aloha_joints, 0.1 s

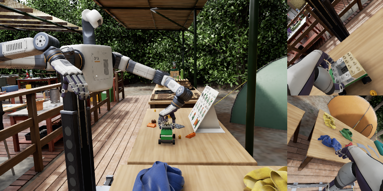R joints 82 115 -71 131 -92 61 -160, 358 -451 357, 0 0 -100, 100 0 0, 96, tips 15 -12 123, 21 106 124, 4 106 125, -13 107 122, -28 104 102. L joints 66 23 -84 68 104 -94 -117, 489 107 91, 1 -1 -100, 94 33 0, 39, tips 15 -9 124, 14 -81 125, 6 -45 63, -10 -43 56, -22 -42 51. Torso joints 729. Base. Camera 967 -1036 468, -47 87 -15, 88 47 -4
[1.145, 0.405, -1.474, 1.191, 1.814, -1.641, -2.042, 0.41, 0.015, -0.009, 0.124, 0.014, -0.081, 0.125, 0.006, -0.045, 0.063, -0.010, -0.043, 0.056, -0.022, -0.042, 0.051, 1.430, 2.008, -1.246, 2.290, -1.602, 1.064, -2.797, 1.00, 0.015, -0.012, 0.123, 0.021, 0.106, 0.124, 0.004, 0.106, 0.125, -0.013, 0.107, 0.122, -0.028, 0.104, 0.102, 0.729, 0.000, 0.000, 0.000]

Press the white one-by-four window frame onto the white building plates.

[1.139, 0.401, -1.477, 1.177, 1.811, -1.638, -2.049, 0.26, 0.017, -0.031, 0.121, 0.017, -0.059, 0.122, 0.006, -0.045, 0.062, -0.010, -0.044, 0.055, -0.021, -0.042, 0.051, 1.429, 2.002, -1.243, 2.288, -1.603, 1.068, -2.794, 1.00, 0.015, -0.012, 0.123, 0.021, 0.106, 0.124, 0.004, 0.106, 0.125, -0.013, 0.107, 0.122, -0.028, 0.104, 0.102, 0.728, 0.000, 0.000, 0.000]
